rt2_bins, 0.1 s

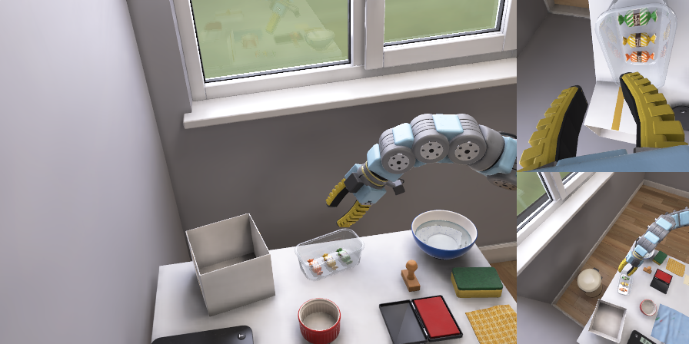R 550 393 882, 32 48 -81, -93 2 -36, 41. Base. Camera -287 817 1630, 80 -23 -55, -34 -93 -11

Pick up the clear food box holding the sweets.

0 116 127 122 131 136 127 144 128 128 128
